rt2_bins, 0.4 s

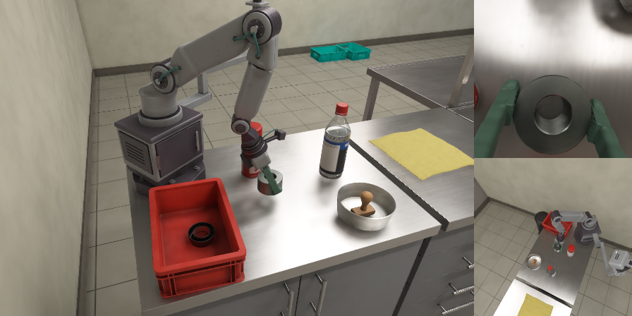R 309 122 884, 26 32 -91, 78 -63 0, 74. Camera 729 -548 1488, -53 64 -56, 78 63 -1

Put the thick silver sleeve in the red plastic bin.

0 145 86 154 128 130 98 97
